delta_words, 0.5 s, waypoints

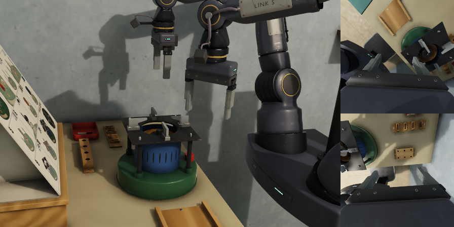R -13 294 1193, 0 100 -1, -27 1 96, 110. L 105 306 873, 0 100 0, -88 0 48, 89. Base. Camera 546, 2 35 94, 100 -5 0

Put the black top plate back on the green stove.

R right 0 tipaway 0 L right 33 up 18 near 33 tipaway 0 B500500500
